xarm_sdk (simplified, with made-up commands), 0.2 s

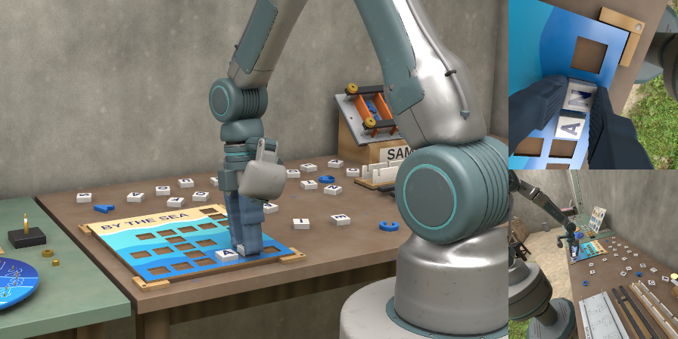R 436 -8 30, -18 4 -98, -95 25 19, 28. Base. Camera -559 899 528, 71 -65 -26, -68 -74 0
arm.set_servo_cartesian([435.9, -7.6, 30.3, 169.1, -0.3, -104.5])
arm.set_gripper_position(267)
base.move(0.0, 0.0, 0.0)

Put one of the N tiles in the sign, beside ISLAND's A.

arm.set_servo_cartesian([435.8, -8.1, 25.2, 169.1, -0.3, -104.5])
arm.set_gripper_position(0)
